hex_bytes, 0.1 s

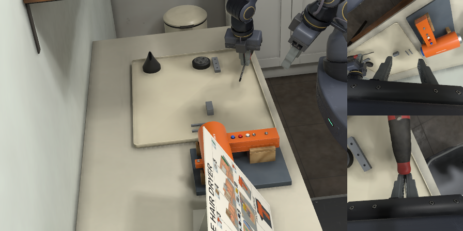R 150 980 1652, 7 97 22, 95 1 -31, 5. L 233 757 1275, -36 90 23, -54 0 -84, 52. Base. Camera 1810, -5 58 81, 100 9 0

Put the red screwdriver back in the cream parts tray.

84D7EC83681B79C736FFF800800800800800800863800800800
